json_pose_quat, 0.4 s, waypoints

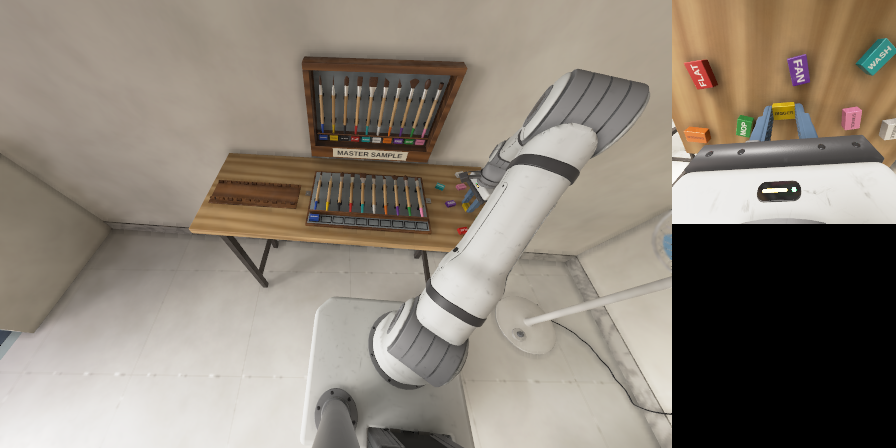R 548 -292 7, -1 0 -100, 98 20 0, 31. Base. Camera -6 155 655, 55 4 -83, 8 -100 0
{"arm": {"position": [0.548, -0.292, 0.007], "rotation": [0.003, -0.633, -0.774, 0.000], "gripper": 0.031}, "base": [0.000, 0.000, 0.000]}

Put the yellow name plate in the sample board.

{"arm": {"position": [0.547, -0.287, 0.038], "rotation": [0.006, -0.639, -0.769, -0.003], "gripper": 0.001}}
